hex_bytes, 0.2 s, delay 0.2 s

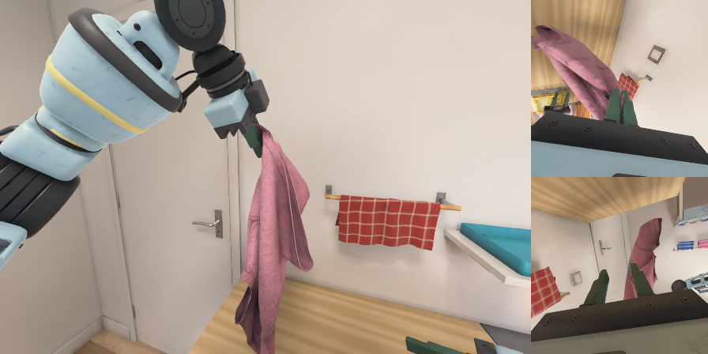R 235 336 243, -75 24 62, -62 8 -78, 40. L -8 10 360, 37 75 55, 19 -64 74, 3. Base. Head 20 10. Camera 605, 0 17 98, 100 0 0

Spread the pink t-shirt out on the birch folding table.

800800800800800800A3B800800800800800800FEC800800800800800
